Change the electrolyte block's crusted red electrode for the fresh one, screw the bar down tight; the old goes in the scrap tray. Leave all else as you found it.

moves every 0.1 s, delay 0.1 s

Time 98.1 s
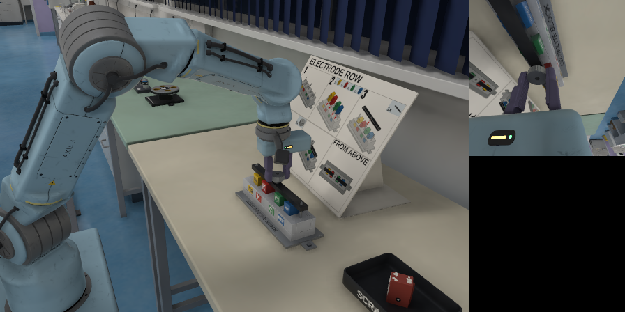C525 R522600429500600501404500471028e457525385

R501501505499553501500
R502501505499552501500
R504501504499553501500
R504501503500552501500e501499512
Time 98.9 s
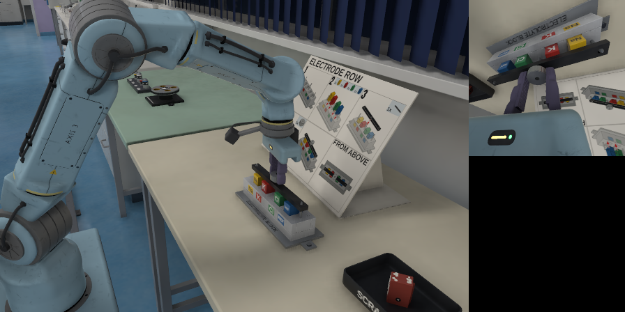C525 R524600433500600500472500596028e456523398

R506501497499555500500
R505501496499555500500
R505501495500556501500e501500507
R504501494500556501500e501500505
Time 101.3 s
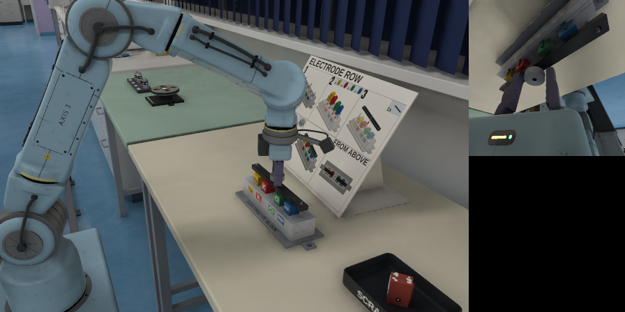C525 R525600425500600500503500400039e450519413

R508500503500451500500
R507500504500448500500
R506500506500446500500
R505500507500446500500e508504490
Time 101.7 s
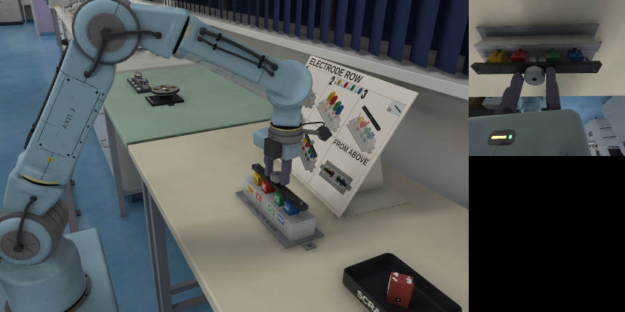C525 R528600426500600500559500419039e453521411

R503500508500446500500
R502500508500444500500
R500500509500445500500
R498501508500446501500
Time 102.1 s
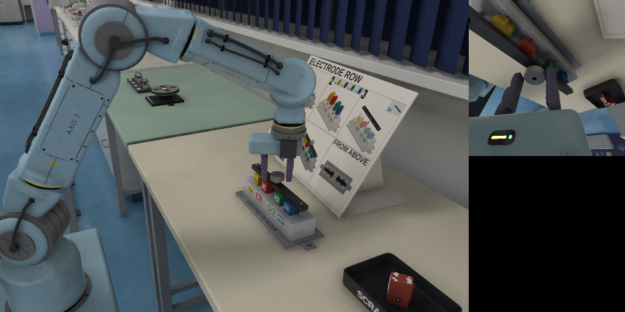C525 R530600430501600500600499499039e456522407

R496500508500445501500
R495500507500445500500e502501489
R493500506501445500500
R493500504501446500500
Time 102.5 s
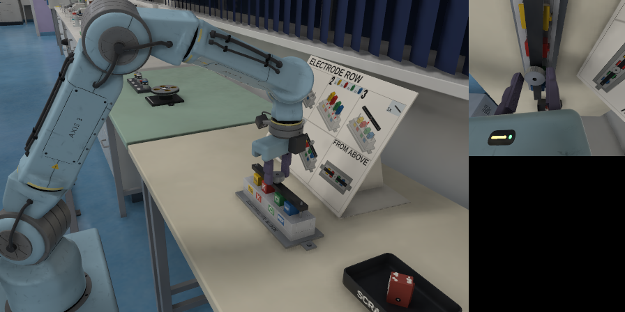C525 R528600433500600500569500573039e457523404

R492500503500445500500
R491500501500444500500
R491500499500446500500
R492500497500446500500e498500485
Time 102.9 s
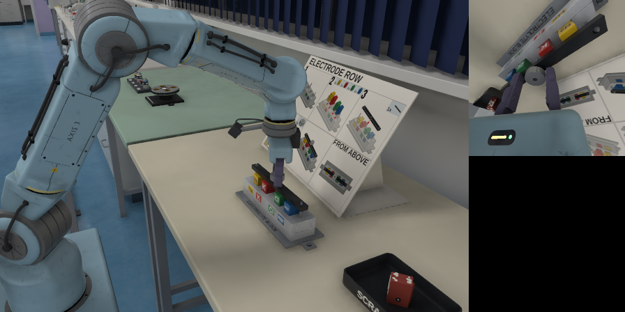C525 R525600434500600500494500600039e456523400

R493500495500446500500
R494500494501446500500
R495500494501448500500
R496500493500448500500
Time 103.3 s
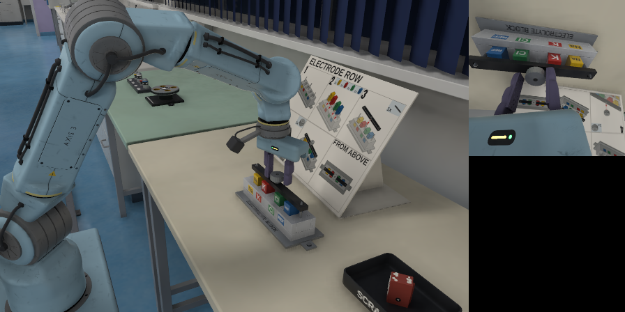C525 R522600433500600500423500564039e455523394

R498500492500447500500e502504483
R499500492500447500500e504506481
R501501491501448500500e505507482
R503500493501448500500e506507483
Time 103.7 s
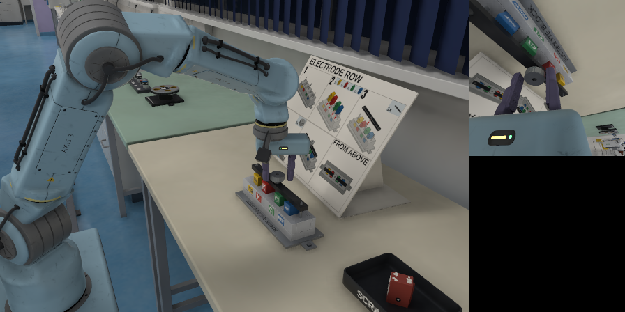C525 R521600429500600500400500490039e456524387

R505500493500448500500e508509484
R506500494500449500500e509510485
R506500495500450500500e513515481
R507500496500448500500e523528469
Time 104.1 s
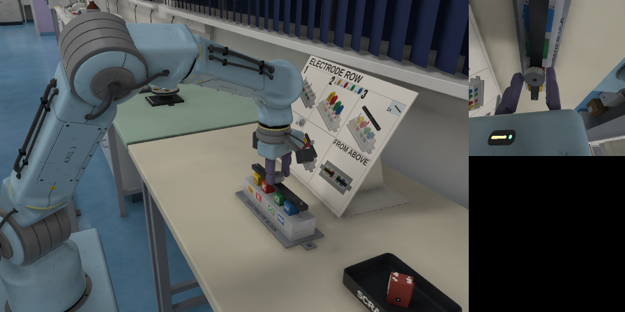C525 R522600426500600500436500423039e459528380

R508501498500448501500e531539464
R507500500500457500500e525531476
R505500504500470500500
R502500504500484500500
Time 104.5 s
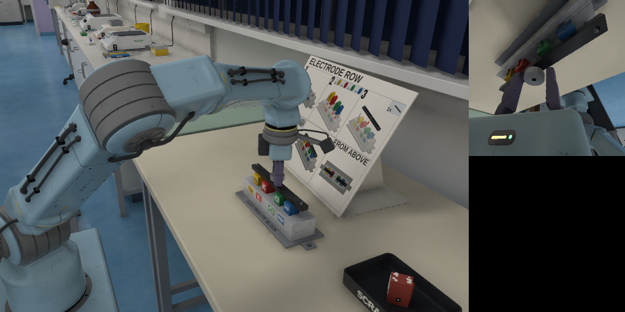C525 R525600425500600500503500400039e469541367

R501501502500495500461
hold
hold
hold
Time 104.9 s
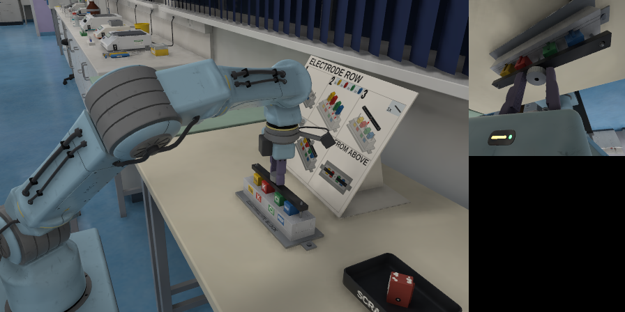C525 R526600426500600500517500401034e470541368

hold
hold
R499500500500502501500
R498500500500513500500
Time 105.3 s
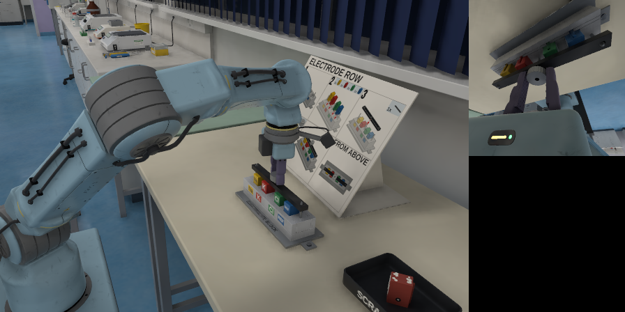C525 R526600426500600500517500401029e470541368

R496500500500527500500
R495500501500541500500e485480514
R493501502500550500500e473465532
R494500503500554500500e473466537
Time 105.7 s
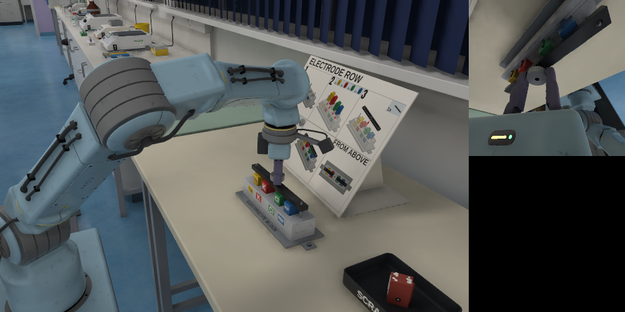C525 R525600426500600500489500401029e467537370

R495500504500553500500
R496500505499553500500
R497500505499552500500
R498500506500552500500
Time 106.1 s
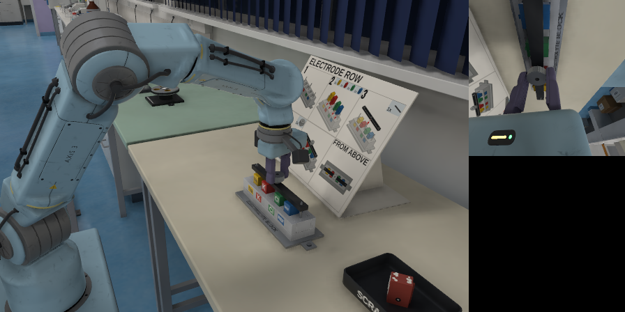C525 R522600428500600500416500447029e458527383

R499500506500553500500
R500500506499552500500e498496514
R502500506499552501500
R503500505500553500500
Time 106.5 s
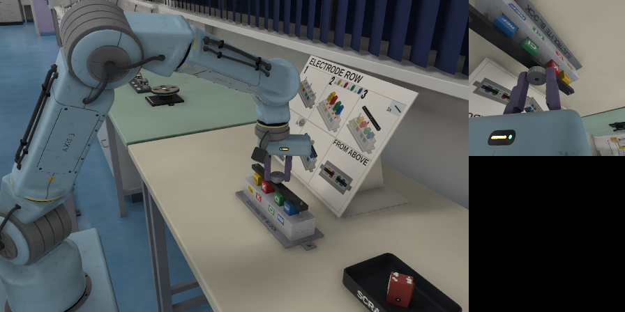C525 R522600431500600500402500522029e456524389

R504500504500552500500
R505500504500552500500
R506500502500553500500
R506500501500555501500e502500511
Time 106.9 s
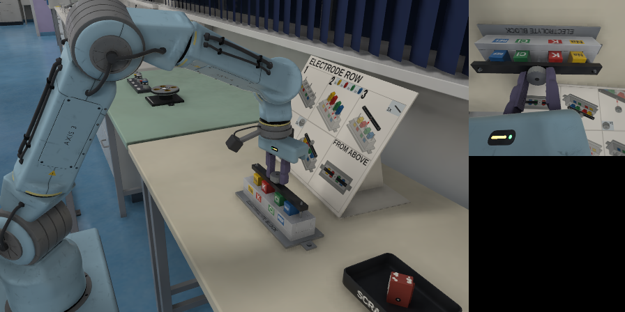C525 R523600433500600500446500584029e455523396

R507500500499555500500e503501509
R507500499499556500500
R506500497500555500500
R506500496500555500500
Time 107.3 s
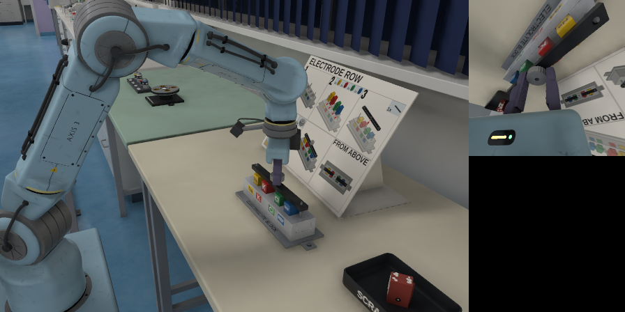C525 R526600434500600500516500599029e456523401

R505500494500555501500
R504500493500556501500
R502500493499555501500
R501500492499555501500e498499506
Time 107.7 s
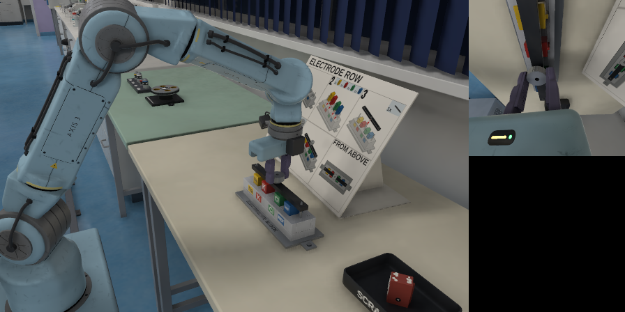C525 R528601432500600501588499547029e456522405

R499500492499555501500e497499505
R498500492499556501500e496498506
R497500493500556501500
R495500494500554501500
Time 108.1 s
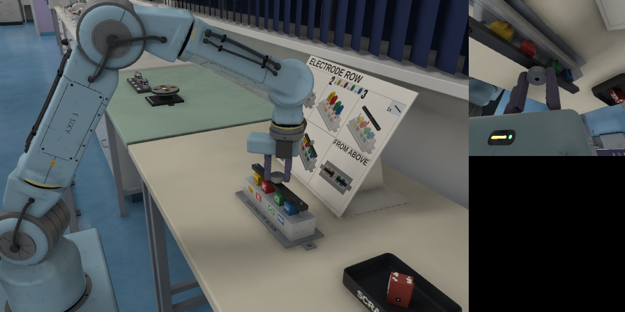C525 R529601429501600500594500466029e454522408

R494500495500555501500
R494500496500555501500
R493500497500551501500
R494500498500541501500
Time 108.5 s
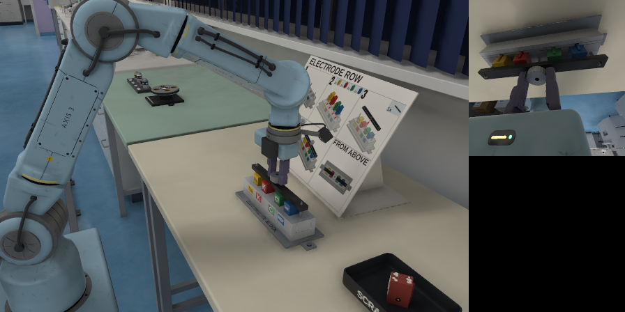C525 R527601427501600500548500412029e451520412

R496500499500529501500
R497500499500515501500
hold
hold
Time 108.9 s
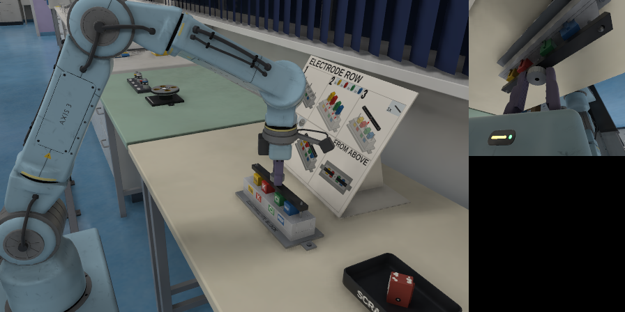C525 R525601426500600500495500400029e450520415

R499500498500500500510
R500500497500497500500
R502500497500485500500
R505500499500471500500
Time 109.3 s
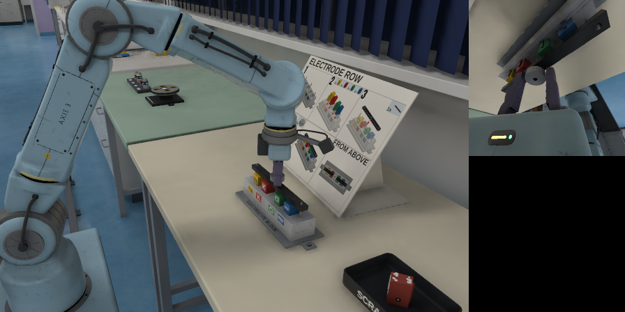C525 R525600426500600500495500400039e449519414

R506500501500458500500e508503490
R507500503500450500500
R507501504500448501500
R506501506500446501500
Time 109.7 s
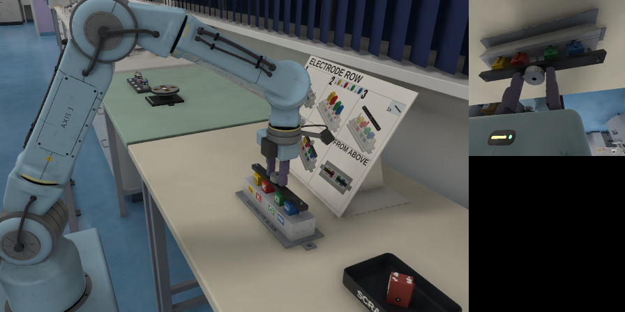C525 R527600426501600500550500413039e452520411

R505500508501444500500
R503499508501444500500
R502500508500446500500e506503491
R500501509500445500500e505503490
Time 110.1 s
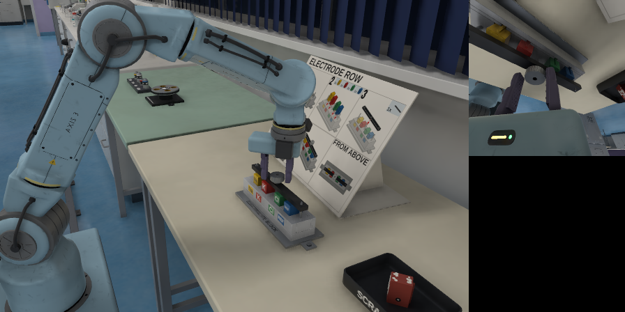C525 R529600429500600500597500478039e455522408

R498500508500446500500e503502492
R496500508500446500500e502501493
R495500507500444500500e501501492
R494500506500445500500e500500491
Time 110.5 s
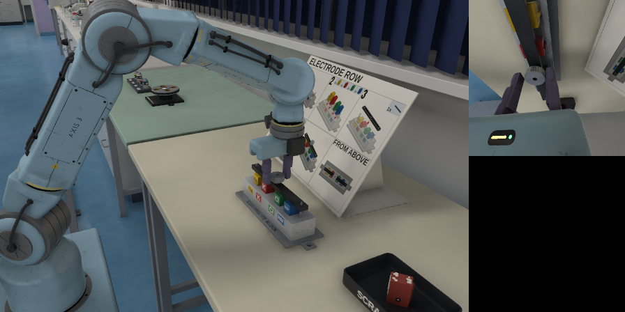C525 R529601432500600500583500556039e457523405

R493500504500445500500
R492500502501445500500
R491500501501445500500
R491500499500444500500
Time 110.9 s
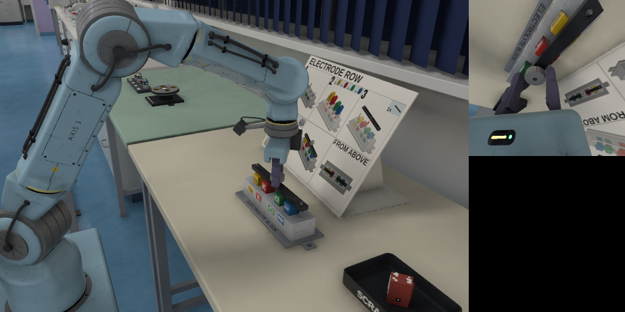C525 R526601434500600500515500599039e456523401

R492500498500445500500e498500486
R493500496500446500500e499501484
R494500494500447500500e499501485
R495500494500447500500e499501486
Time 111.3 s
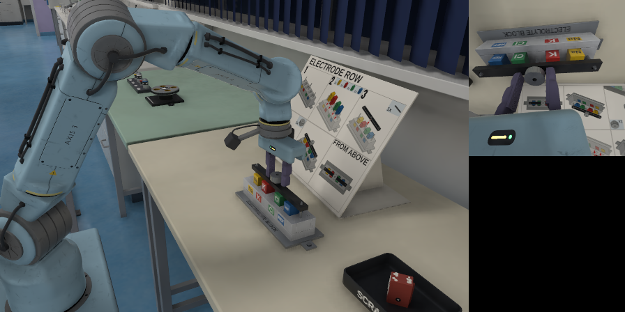C525 R522601433500600500438500578039e456523395

R496500493500447500500e500502484
R498500492501448500500
R499500491501447500500
R501500491500447500500
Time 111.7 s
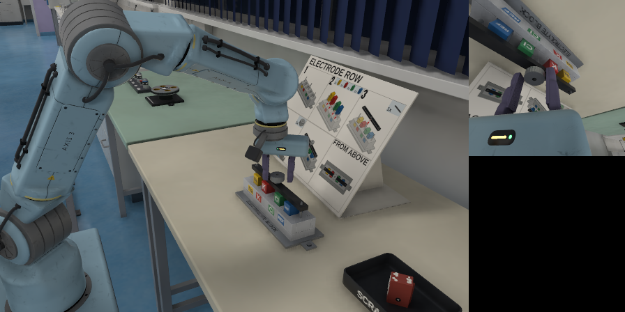C525 R521600431500600500402500521039e456524388

R503500492500448500500
R505500493500448500500e509510483
R505500494500449500500
R506501496500450501500e514516480
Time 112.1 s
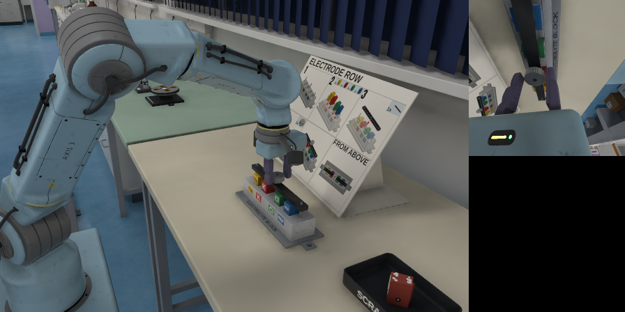C525 R522601427500600500423500437039e458527382

R507501497500448501500e524529469
R509500497501447500500e530539463
R507499500501457500500e523530476
R504500504500471500500e513514493
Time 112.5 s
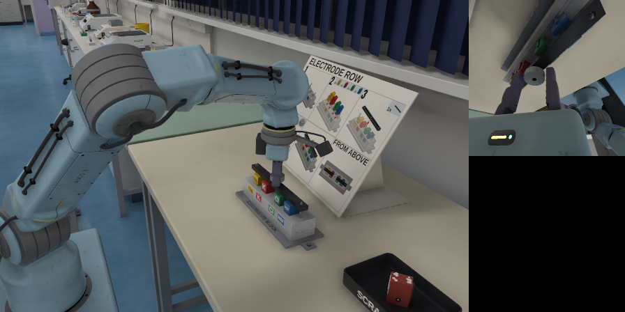C525 R525601425500600500489500401039e467538369

R502500504500485500500
R501500501500495500461
hold
hold
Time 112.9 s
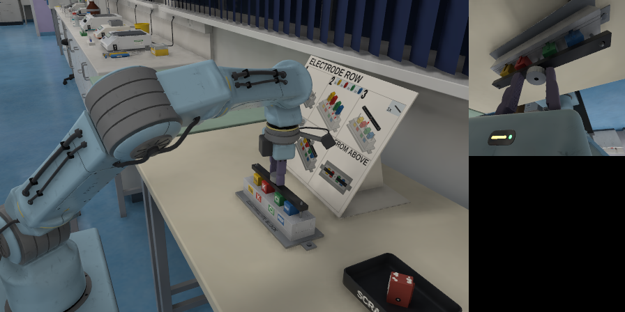C525 R526601426500600500517500401039e470542367

hold
hold
hold
R499500500500502500500
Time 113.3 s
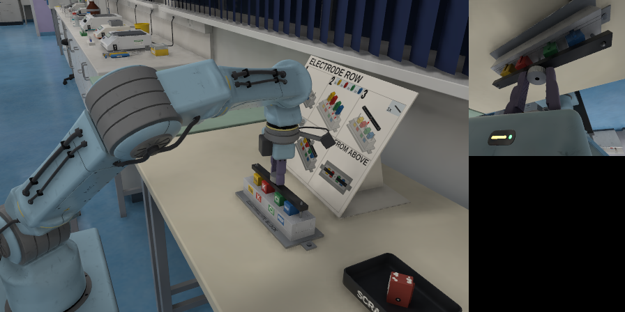C525 R526600426500600500517500401028e470541368

R498500499500513500500
R496501499500527500500
R495501500500541500500e485480515
R493501501499550500500e473465533
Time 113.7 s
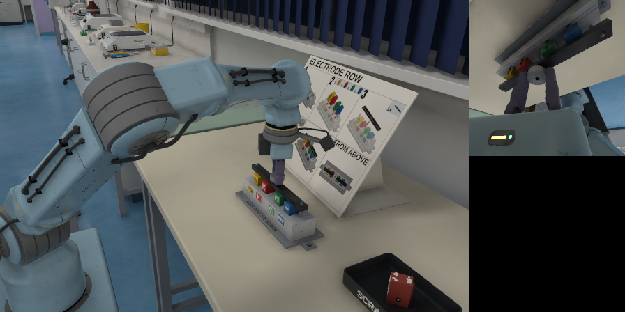C525 R525600426500600500497500400028e469540368

R494501502499554500500e472466537
R494501503499554500500e481478528
R495501504499554500500
R496501505499554501500
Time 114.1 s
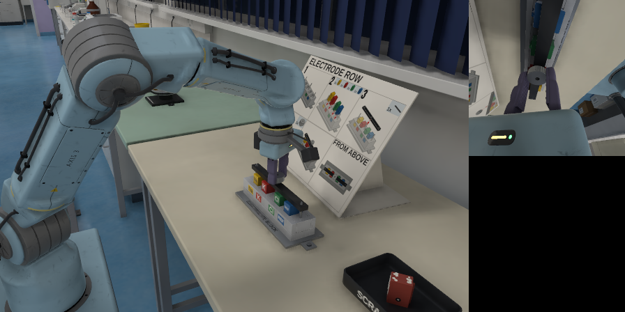C525 R523600427500600500429501430028e460528380

R498501506499553501500
R499501506499552501500
R500501506499552501500
R501501506499553500500e499497513
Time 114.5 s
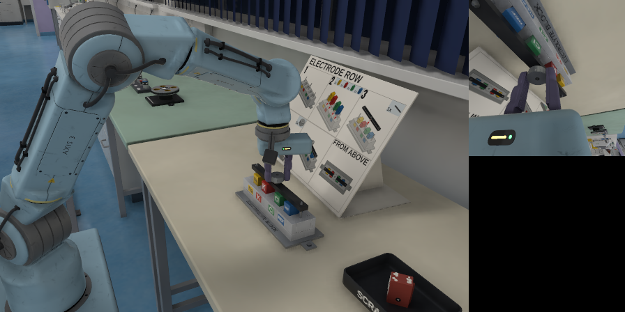C525 R522600430500600500400500502028e456524388

R503501505499553500500
R504501504500552501500
R505501504500552500500
R506501503500554500500
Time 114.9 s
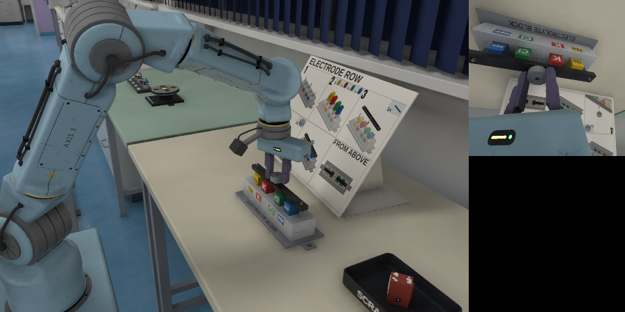C525 R523600432500600500424500565028e456523394

R506501502500555501500
R507501500500556501500
R507501499500556500500e503501509
R506501497499555500500e502501507
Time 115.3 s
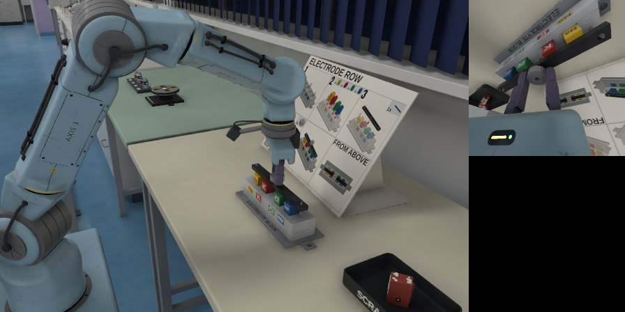C525 R525601434500600500505500600028e456522400

R506501496500555500500
R505501495500556501500
R504501494500556501500
R503501493499556501500
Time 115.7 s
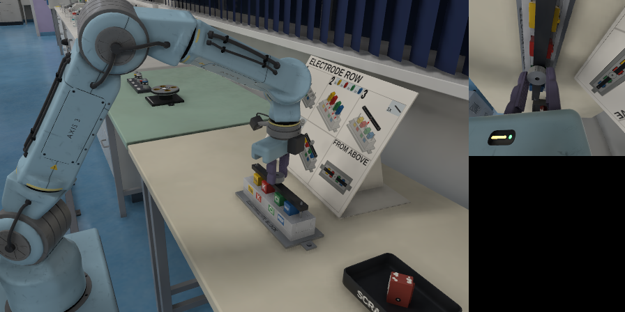C525 R528601432500600500577499564028e456522404

R501501493499554501500
R500501492499555501500e497498506
R498501493499554501500e497498505
R497501493500554501500e496498506
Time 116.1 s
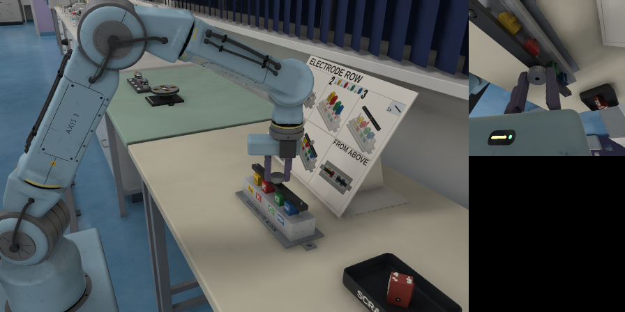C525 R529601430500600500599500486028e455522408

R496501494500555501500e494498507
R495501494500555501500e494497508
R494501496500553501500e494497508
R493501497500552501500e494497507
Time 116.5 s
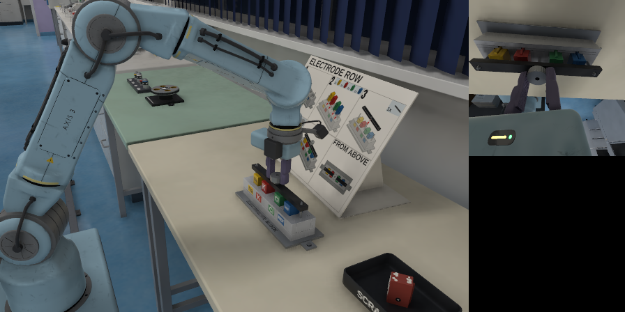C525 R527601427501600500558500418028e452521411

R494501498500542501500
R496501499500529501500
R497501499500516501500
hold
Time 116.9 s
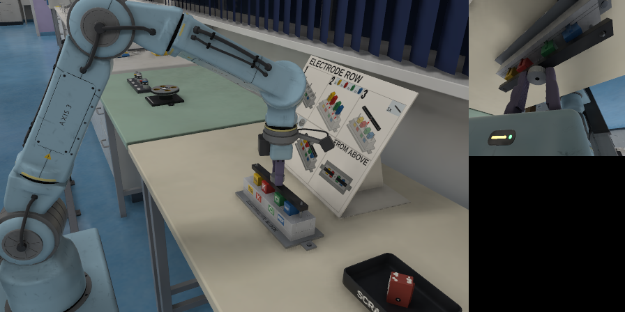C525 R525601426501600500499500400028e450520414

hold
R499501498500499501511
R500501497500497501500
R502501496500485500500
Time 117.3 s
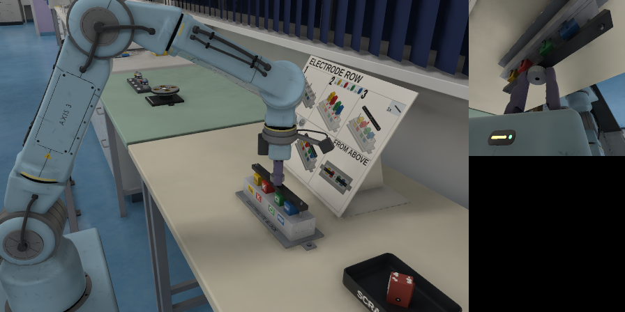C525 R525601426500600500494500400029e450519414

R504500499500471500500
R506500501500458500500
R508500503500451500500
R507500505500447500500
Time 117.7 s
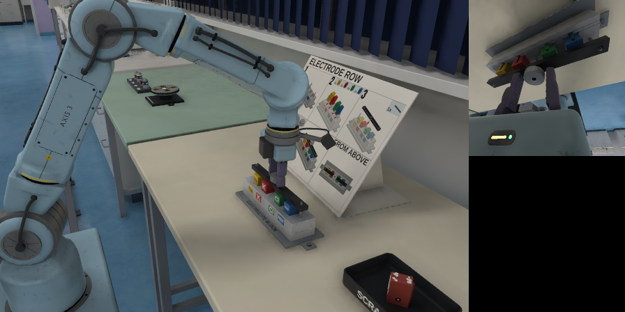C525 R526601425500600500523500403039e451520412

R506500506500446500500
R505500507500444500500e508504490
R503500508500445500500
R502500508501445500500
